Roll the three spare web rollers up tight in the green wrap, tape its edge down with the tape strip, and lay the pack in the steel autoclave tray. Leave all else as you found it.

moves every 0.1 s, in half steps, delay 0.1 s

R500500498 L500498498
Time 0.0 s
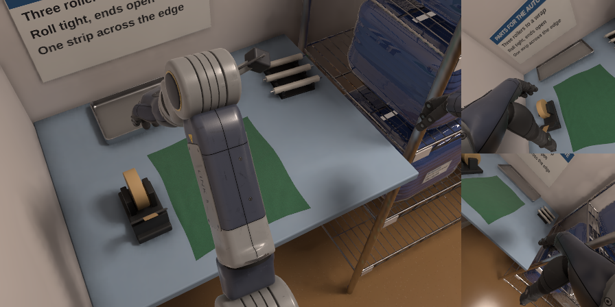C552 R592651373500600500440500580096t515488623i521606624m504606625r487607622l472604602e640663323 L480637367500600500560500420096t515512623i521394624m504394625r487393622l472396602e508644298

hold
Li501500500r500511501l500502501
R502498498 Li502500500m501500500r500542494l502524507
Li502500500m502500500r502563467l506554496
Lr503551448l507561468
Ll505539455
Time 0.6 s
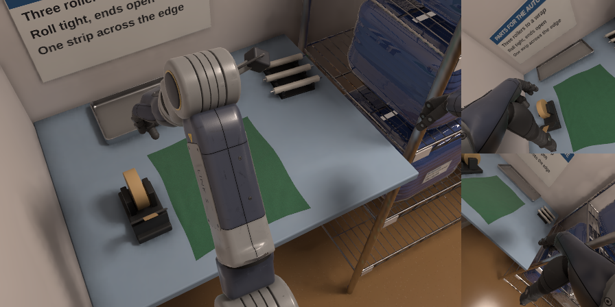C552 R592651373500600500440500580096t515488623i521606624m504606625r487607622l472604602e640662323 L479637367500600500560500420096t515512623i523395624m505394625r488450602l476438606e508644298

Ll501511465
Ll500500486
Lr500499495l501500495
Ll501499496
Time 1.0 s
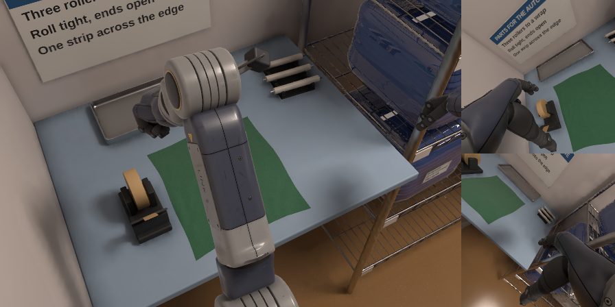C552 R592651373500600500440500580096t515488623i521606624m504606625r487607622l472604602e640662323 L479637367500600500560500420096t515512623i523394624m506394625r490461570l478462563e508644298

Ri501500500r500489501l500498501 Lr500500498l501500498
Ri502500500m501500500r500458494l502476507 Lr500500499l500499499
Ri502500500m502500500r502437467l506446496
Rm502500500r503449447l507439468
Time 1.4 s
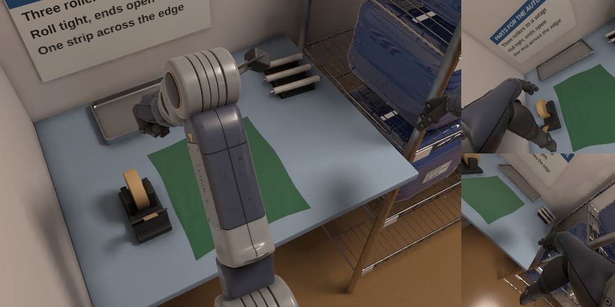C552 R592651373500600500440500580096t515488623i522605624m504606625r487590622l472598605e640662323 L479637367500600500560500420096t515512623i523394624m506394625r490460567l479462560e508644298

Rr502477457l505461455
Rl501489465
Rr500500496l500500486
Rt500501500i501498501m500499500r500501495l500501493 L501500496t500499500i501502501m500501500
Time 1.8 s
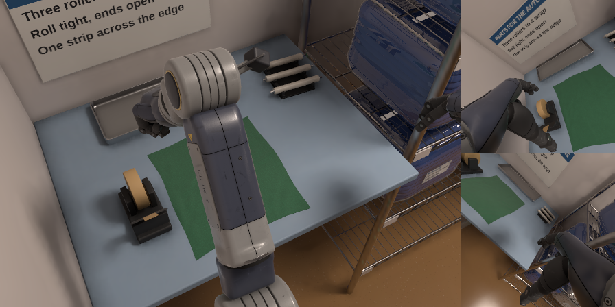C552 R592651373500600500440500580096t515488623i523606624m506606625r490539571l479538566e640662323 L479637367500600500560500420096t515512623i523394624m506394625r490460566l479461560e508644298

R497506494500498500500t500509501i500488501m500491500l501501496 L506508487502504500500t500491501i500512501m500509500
R492514491502496502500t500511501i500486501m500488500 L509520472504508501500t500488501i500514501m500512500
R490518490505494503500t500514501i500488500m500488500 L512526461505510503500t500486501i500512500m500512500
R488516490505494505500t500512500i500490499m500488500 L513528457504510501500t500489500i500510499m500512500
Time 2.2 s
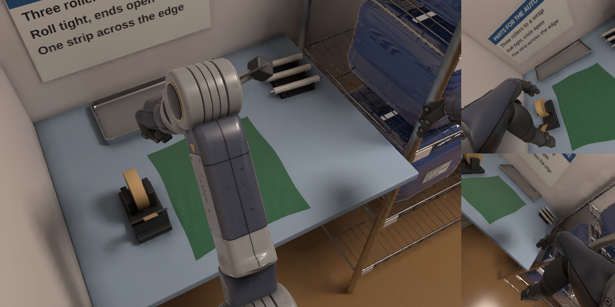C552 R591653373499600501438499579082t515497624i523592626m506596625r490540566l479539559e631665315 L481640364499600502557502418082t515502624i523407626m506404625r490460566l479461560e510649292

R485512492507494505500t500513500i500489500m500488500e327500424 L515532455506512501500t500490500i500511500m500512500
R480518491507492505500t500513500i500488500m500488500e322476421 L518540448507516503500t500487500i500512500m500512500
R479530485505490503500t500513500i500488500m500488500e373462420 L518546440507518503500t500487500i500507500m500512500
R479534483507488505500t500510500i500488500m500488500e426460421 L523552431507520503500i500505500m500505500
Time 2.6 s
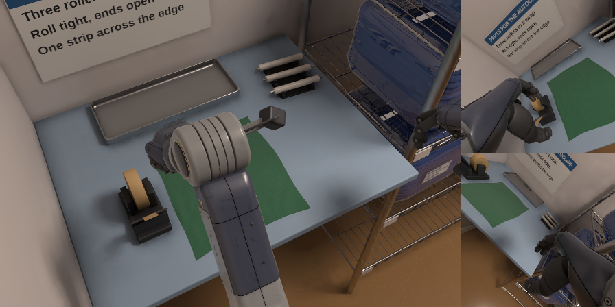C552 R587656372495600504435493576056t515511624i523581625m506583625r490540566l479539559e603664301 L484647355498600506549506413057t515490624i523419625m506417625r490460566l479461560e514656283

R479536481507486507500t500509500i500495500m500488500e458460422 L530558424509522505500t500498500i500504500m500505500
R479538481507486507500t500507500i500495500m500495500e469460428 L533562419511524504500t500502500i501500500m500501500
R477540484509488507500t500503500i500497500m500496500e471460438 L531564418511524502500t500493499i500504500m500506499r500500499l500500499
R473540484509488507500t500499500i500499500m500499500e477462447 L529566418509524503500t500498500i500501500m500502500r500500499
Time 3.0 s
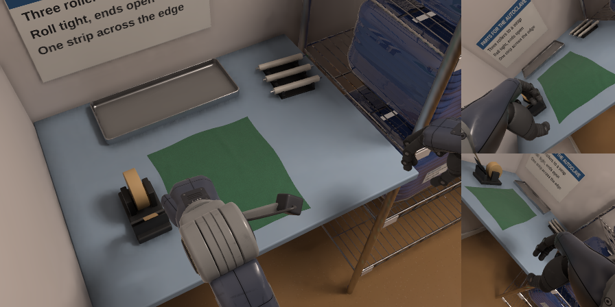C552 R581666368489599509428486568031t515524624i523570625m506570625r490540566l479539559e589652281 L491661337496599514531515406044t515483624i524424625m506424625r490460566l479461560e532666253

R473538486509486507500t500506498i500496499m500495498r500500499l500500499e484464456 L529566420509524505500t500492499i499505499m500504499r500500499l500500499
R482528489507490505500t500501500i500499500m500499500r500500499l500500501e491474471 L522546441507518503500t500502500i500499500m500499500r500500501l500500501
Rt500507499i500496499m500497499r500500499l500500499 L510520474502508502500i500499500r500500501
R500502500500500502500t501512498i499494499m500495499r500500497l500500497 L503504495
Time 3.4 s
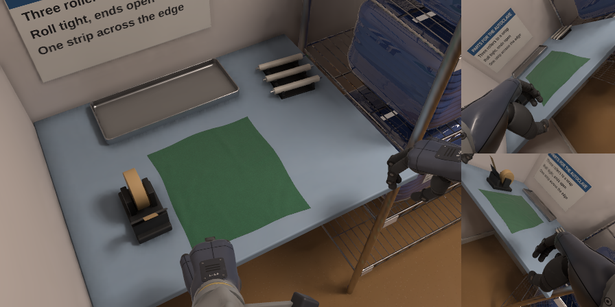C552 R576673365484598513423480561025t515527624i523567625m506566624r490540566l479539559e587647275 L496672323496598521517521404035t515477624i523428625m506428625r490460566l479461559e546664239

Rt500499500i500501500m500501500r500500501l501500500 L500500500
Rt500495501l500500501 Ll500500499
Rr500500502e508504499
Rl500500501e522508496
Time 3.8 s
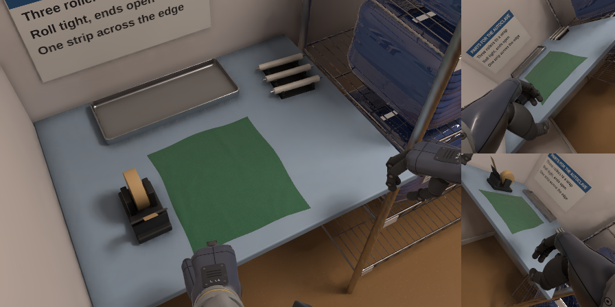C552 R576673365484598513423479561022t515529624i523566625m506566625r490540566l479539559e586647275 L496673323496598520516521404040t515480624i523426625m506426625r490460566l479461560e546664238

hold
hold
hold
hold
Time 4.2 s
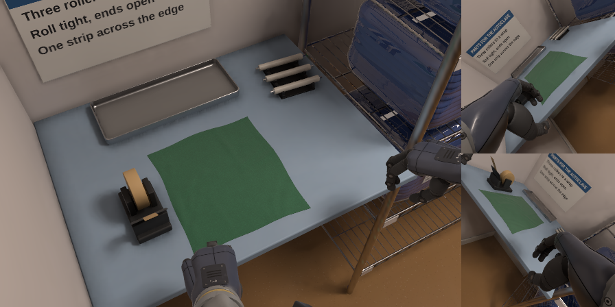C552 R576673365484598513423479561026t515526624i523567625m506568625r490540566l479539560e589648274 L496673323496598520516521404040t515481624i523426625m506426625r490460566l478461559e546664238

B506502496
B518506488
B531510479
B542513472
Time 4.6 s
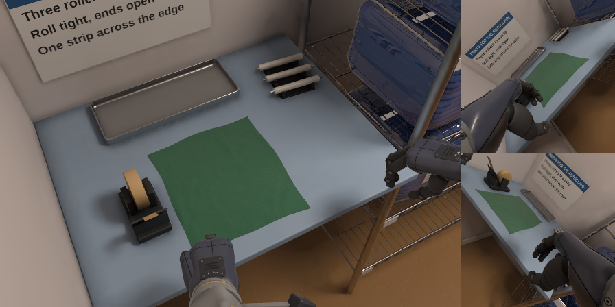C552 R576672368483598514425478563026t515526624i523567625m506568625r490540566l479539560e586648276 L494672327496598521514521403040t515481624i523426625m506426625r490460566l478461559e543664241

B549515467
B551515466
B549514468
B542512472
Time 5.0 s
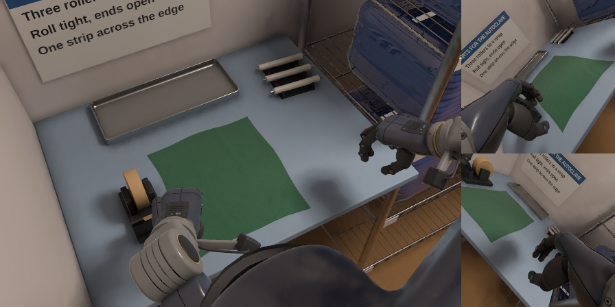C552 R565673385486598515432479571026t515526624i523567625m506568625r490540566l479539560e566648293 L480673354500598520503520402040t515481624i523426625m506426625r490460566l478461559e519664263

B531510478
B517506488
hold
hold
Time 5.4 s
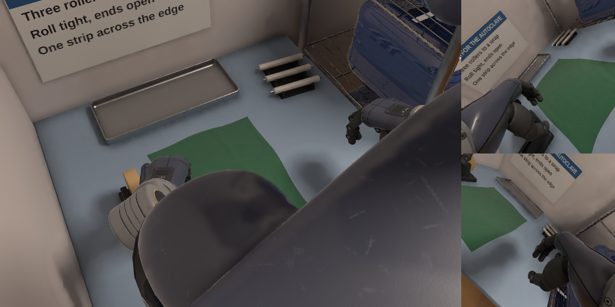C552 R563673392486598516435479574026t515526624i523567625m506568625r490540566l479539560e560648299 L476673364500598520499520402040t515481624i523426625m506426625r490460566l478461559e512664271

hold
hold
hold
hold
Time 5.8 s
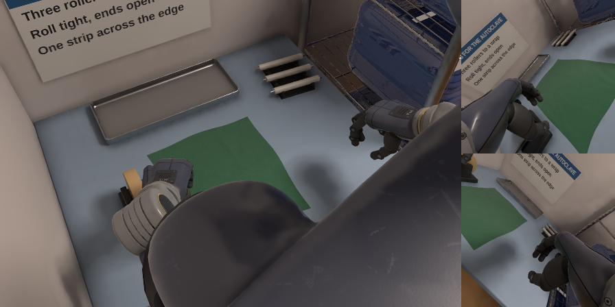C552 R564673391486598516435479573026t515526624i523567625m506568625r490540566l479539560e560648299 L477673363500598521499521402040t515481624i523426625m506426625r490460566l478461559e512664271

hold
hold
hold
hold
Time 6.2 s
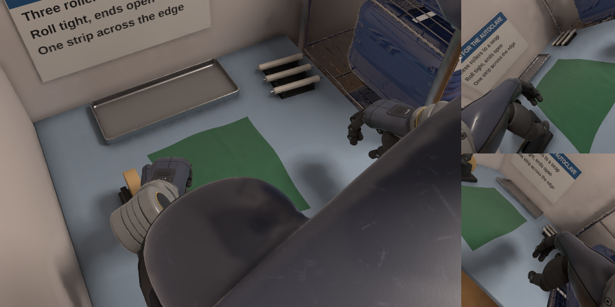C552 R564673391486598516435479573026t515526624i523567625m506568625r490540566l479539560e560648299 L477673363500598521499521402040t515481624i523426625m506426625r490460566l478461559e512664272

Re508504499
Re523510492
Re534512488
Re531510491
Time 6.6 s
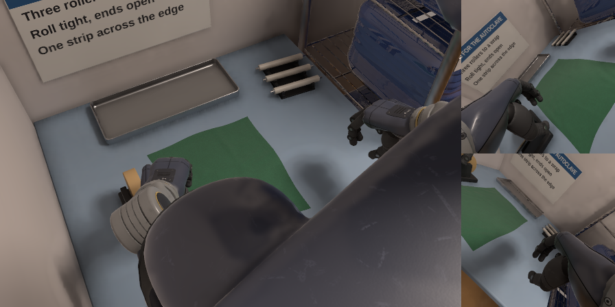C552 R563673391486598516435479573026t515526624i523567625m506568625r490540566l479539560e565650298 L477673363500598521499521402040t515481624i523426625m506426625r490460566l478461559e512664272

hold
hold
hold
R491500530493510495500
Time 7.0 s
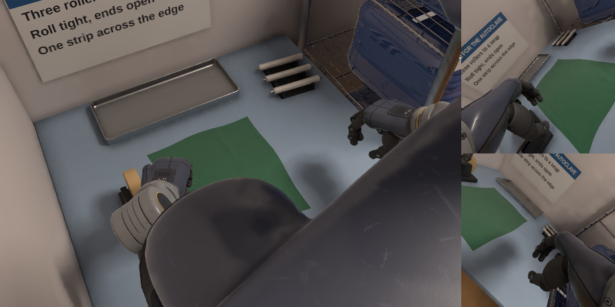C552 R564673391486598516435479573026t515526624i523567625m506568625r490540566l479539560e566650297 L477673363500598521499521402040t515481624i523426625m506426625r490460566l478461559e512664272

R480500560486520492500
R476500571486522490500
R479500566488520490500e575552593
R488500539493514493500
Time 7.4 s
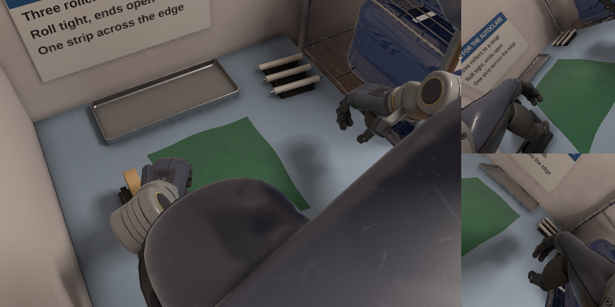C552 R559673403494599508445490583027t515526624i523567625m506568625r490540566l479539560e575659309 L477673363500598521499521402040t515481624i523426625m506426625r490460566l478461559e512664272

R498500511
hold
hold
hold
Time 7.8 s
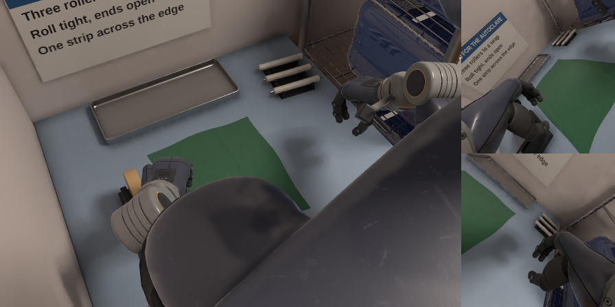C552 R558673406496600506448493585027t515526624i523568625m506568625r490540566l479539560e582663317 L477673363500598521499521402040t515481624i523426625m506426625r490460566l478461559e512664271

hold
hold
Re523506506
Re536508510
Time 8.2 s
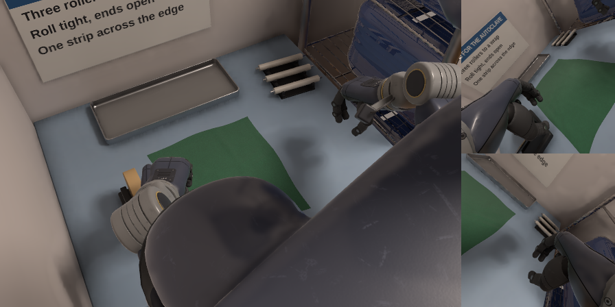C552 R558674407496600506448493585027t515526624i523568625m506568625r490540566l479539560e582663317 L477673364500598521499521402040t515481624i523426625m506426625r490460566l478461559e512664272

Re532506509
Re526504508
hold
hold
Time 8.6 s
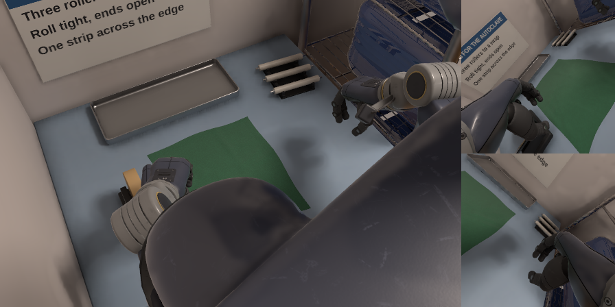C552 R558673407496600506448493585027t515526624i523568625m506568625r490540566l479539560e589665318 L477673363500598521499521402040t515481624i523426625m506426625r490460566l478461559e512664272

hold
hold
R487504531498504500500
R474510563496510499500
R472514576495512497500
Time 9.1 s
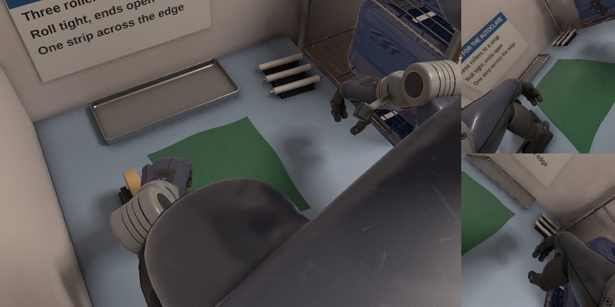C552 R557674409496600506449493586027t515526624i523568625m506568625r490540566l479539560e593666323 L477673363500598521499521402040t515481624i523426625m506426625r490460566l478461559e512664272

R470512576496510499500
R468510576496510499500
R468508574498512498500
R468510572498512498500
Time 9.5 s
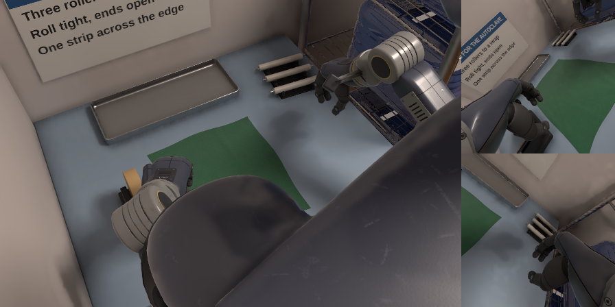C552 R550677426499600502456498590027t515526624i523568625m506568625r490540566l479539560e611662352 L477673364500598521499521402040t515481624i523426625m506426625r490460566l478461559e512664272

R469510568498510500500
R481504544500506500500
hold
R500498498500502502500
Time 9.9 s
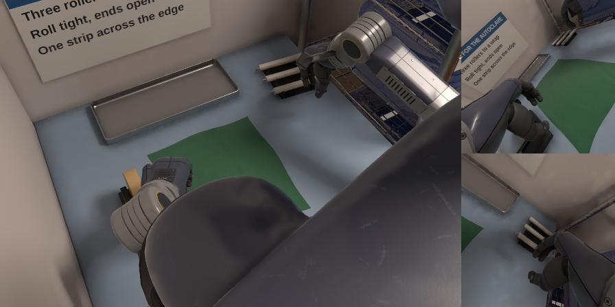C552 R544679440501600499463501593027t515526624i523568625m506568625r490540566l479539560e609656368 L477673364500598521499521402040t515481624i523426625m506426625r490460566l478461559e512664271

hold
hold
hold
hold
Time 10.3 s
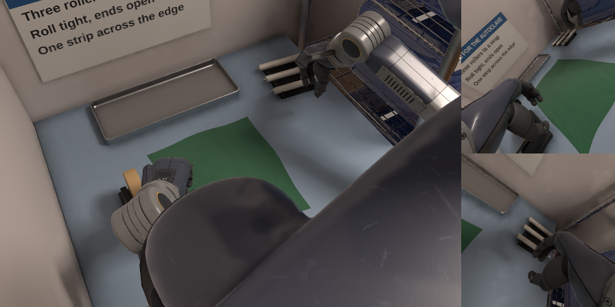C552 R544679440500600499464500593027t515526624i523568625m506568625r490540566l479539560e609656368 L477673363500598521499521402040t515481624i523426625m506426625r490460566l478461559e512664271

Re491504493
Re477512484
Re466516477
Re464516478
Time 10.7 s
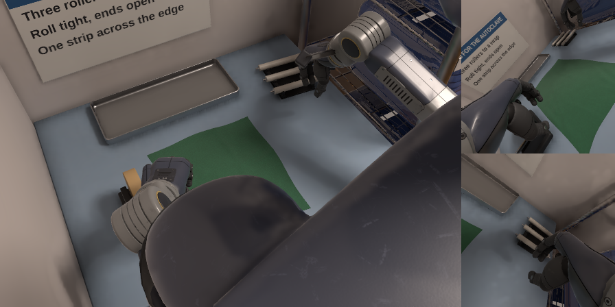C552 R544679440500600499464500593027t515526624i523568625m506568625r490540566l479539560e605658365 L477673363500598521499521402040t515481624i523426625m506426625r490460566l478461559e512664271

Re464514480
Re466512479
Re466508481
Re469506483
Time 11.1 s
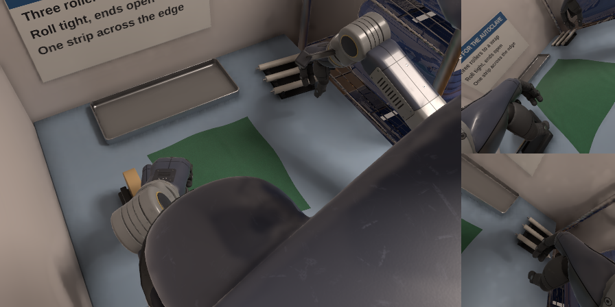C552 R544679440500600499464501593027t515526624i523568625m506568625r490540566l479539560e597661360 L477673363500598521499521402040t515481624i523426625m506426625r490460566l478461559e512664271

Re469506485
Re469506485
Re471504487
Re471502487
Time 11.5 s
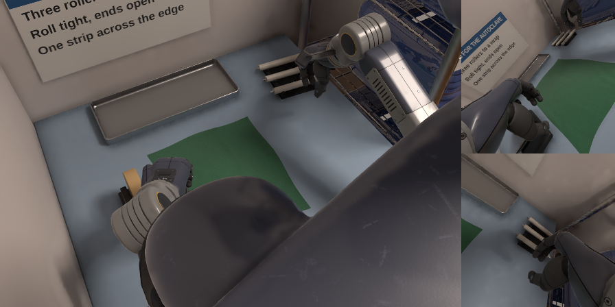C552 R544679440500600499464501593027t515526624i523568625m506568625r490540566l479539560e592662358 L477673363500598521499521402040t515481624i523426625m506426625r490460566l478461559e512664271

hold
hold
R499500504 L501498496500502500500
R487504533 L498490478498508500500
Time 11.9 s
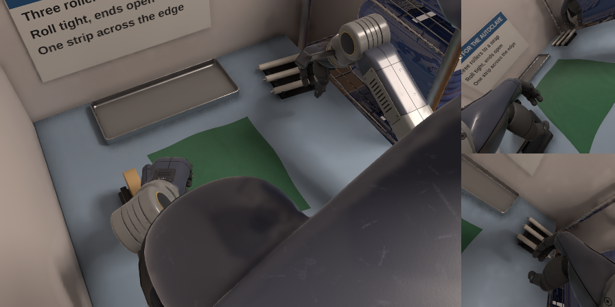C552 R544679440500600499464501593027t515526624i523568625m506568625r490540566l479539560e589662356 L477673363500598521499521402040t515481624i523426625m506426625r490460566l478461559e512664271

R474506561502498500500 L497480458496514501500
R468508574 L498476452496518501500
R470508572 L496478454496518501500
R481504544 L499486470498512500500
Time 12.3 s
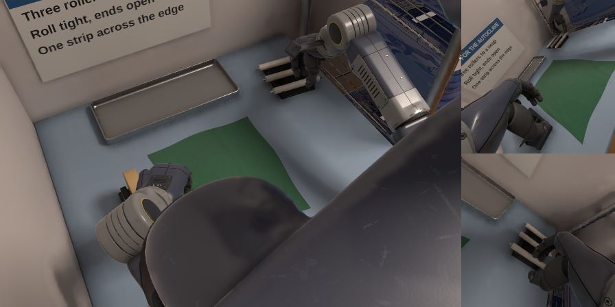C552 R538681454501600500463500593027t515526624i523568625m506568625r490540566l479539560e584656368 L476669355502598518488518402040t515481624i523426625m506426625r490460566l478461559e513664273

hold
hold
hold
hold
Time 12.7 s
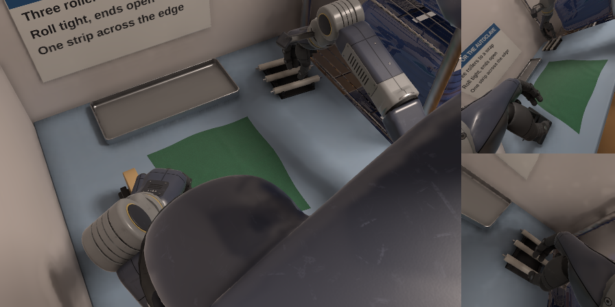C552 R537681457500600500463500593027t515526624i523568625m506568625r490540566l479539560e583656369 L476668353502598518485518403040t515481624i523426625m506426625r490460566l478461559e513664274

hold
R502528500
R504554497
R506552497
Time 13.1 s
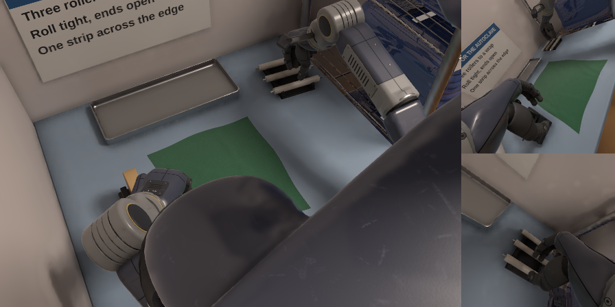C552 R537684457500600500463500593027t515526624i523568625m506568625r490540566l479539560e583656369 L476668353502598518485518403040t515481624i523426625m506426625r490460566l478461559e513664274

R504534497
R502518498
hold
Rm500501501
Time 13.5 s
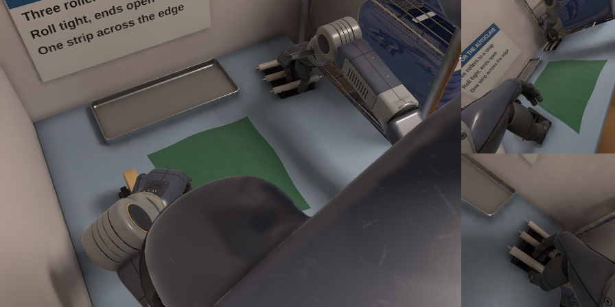C552 R538692457500600500463500593026t515526624i523568625m506567625r490540566l479539560e584657366 L476668353502598518485518403040t515481624i523426625m506426625r490460566l478461559e513664274

Rt500504500i500497500m500498501
Rt500505500m500497500
Ri500496500m500495500
Rt500504500i500496500m500495500
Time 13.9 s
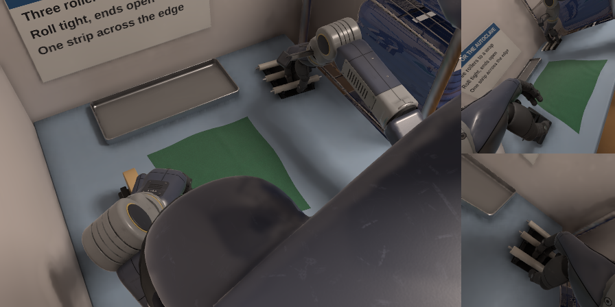C552 R537692457500600500463500593019t515530624i523565625m506564625r490540566l479539560e584658366 L476668353502598518485518403040t515481624i523426625m506426625r490460566l478461559e512664274

Rt500504500i500496500m500496500
Rt500504500i500496500m500495500
Rt500502500i500496500m501500500
Rt500502499i500499500m500499499
Rt500507498i500499499m500497498r500500498l500500499
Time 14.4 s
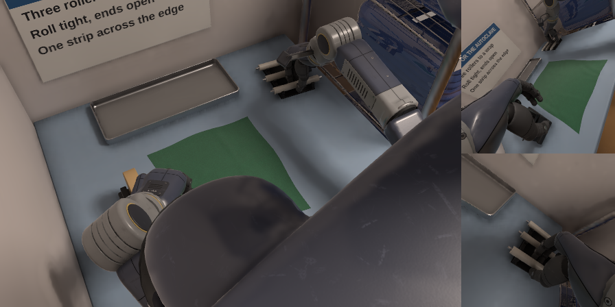C552 R537692457500600500463500593014t515532625i524561626m506561626r490540566l479539560e584657366 L476668353502598518485518403040t515481624i523426625m506426625r490460566l478461559e513664274

Rt501511496i499497498m499494497r500500497l501500497
R500494498t501511497i499496499
R499470494i499495499r500500497l501501497
R494448487m500494498r500500497
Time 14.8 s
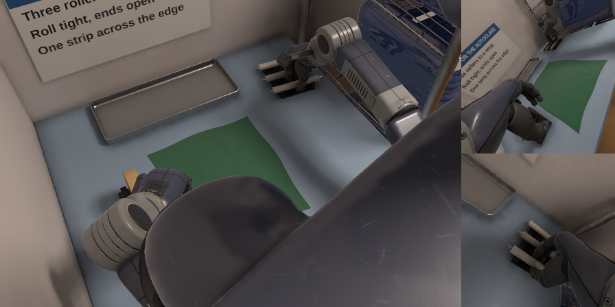C552 R537692457500600500463500593012t516534624i523561625m506561625r490540564l479539557e584657366 L476668353502598518485518403040t515481624i523426625m506426625r490460566l478461559e513664274

R475460462l500500498
R456486432500498500500r500500497l500500498
R445502418
R443506414500496500500r500501497l500501498
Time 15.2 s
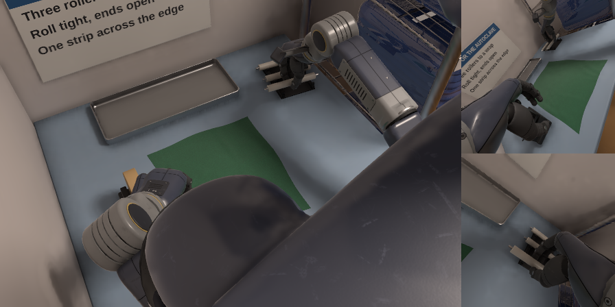C552 R532685449500600501462500593011t516534624i523561625m506560625r490540561l479540555e584659363 L476668353502598518485518403040t515481624i523426625m506426625r490460566l478461559e513664274

R443506414
R443506414500496500500
R445508414r500501498l500501498
R445508416498498500500
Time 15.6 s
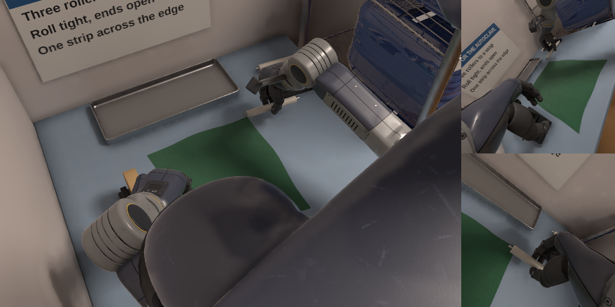C552 R518687428500600501460499592011t516534624i523561625m506560625r490541558l478541553e584662353 L476668353502598518485518403040t515481624i523426625m506426625r490460566l478461559e512664274

R443506416498496500500
R443506414500496500500r499502499
R443506414500496500500
R445506414
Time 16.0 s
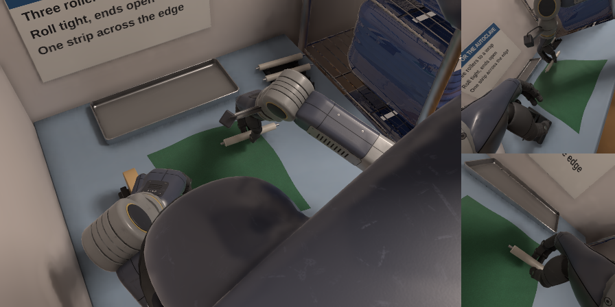C552 R505688409500600501458499591011t516534624i523561625m506560625r490543556l478542551e582663350 L476668353502598518485518403040t515481624i523426625m506426625r490460566l478461559e512664274

R445506416500498500500
R448504422500496500500
R469502450
hold
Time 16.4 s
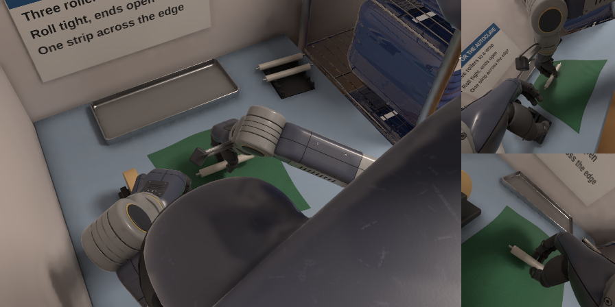C552 R495690393500600501456499590011t516534624i523561625m506560625r490543556l478542551e579663349 L476668353502598518485518403040t515481624i523426625m506426625r490460566l478461559e512664274

hold
hold
R502498500
hold
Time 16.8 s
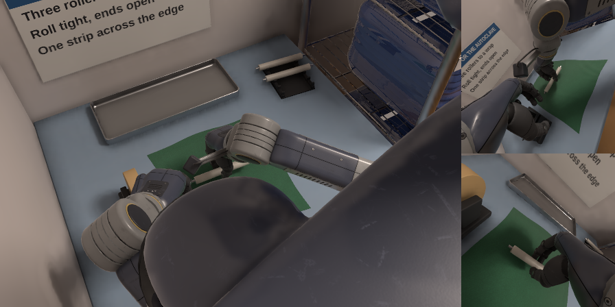C552 R493690391500600500456500590011t516534624i523561625m506560625r490543556l478542551e578662349 L476668353502598518485518403040t515481624i523426625m506426625r490460566l478461559e512664274

hold
hold
R502510498
R504520497
R504520497
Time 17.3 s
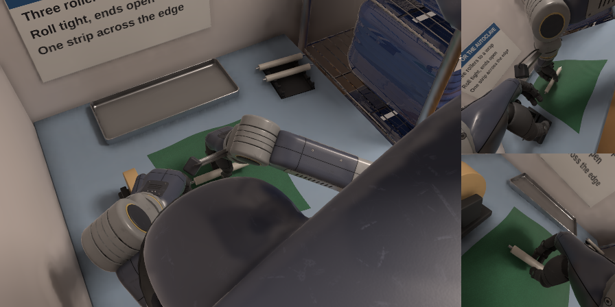C552 R493692391500600500456500590011t516534624i523561625m506560625r490543556l478542551e579663348 L476668353502598518485518403040t515481624i523426625m506426625r490460566l478461559e512664274

R502516500t500507498i500496499m500496499
Rt500502499i500499499m500499499
Rt500499500i500501500m500501500
Rt500498500i500502500m500502500
